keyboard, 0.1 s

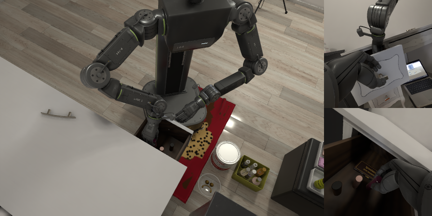R 3 1024 400, 16 98 -11, -51 -1 -86, 12, tips 13 27 105, 18 51 105, 4 52 106, -10 46 103, -23 47 92. L 118 1017 541, -63 77 -9, 47 47 75, 28, tips 13 -19 104, 18 -60 105, 3 -60 105, -10 -60 102, -23 -62 92. Camera 1131, 3 87 50, 100 -4 0

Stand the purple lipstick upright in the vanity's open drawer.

R> f7 x12 L> x1
